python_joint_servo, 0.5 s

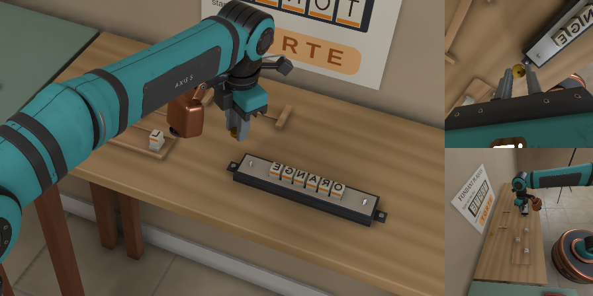R joints 19 8 92 1 80 -160, 704 -214 84, 1 1 -100, -62 -78 -1, 25. Camera -122 -441 897, 67 21 -71, 32 -95 2
arm.servo_j([0.325, 0.138, 1.610, 0.012, 1.388, -2.794])
arm.gripper.move(0.025)

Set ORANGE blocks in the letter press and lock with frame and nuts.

arm.servo_j([0.391, 0.124, 1.675, 0.000, 1.341, -2.927])
arm.gripper.move(0.019)
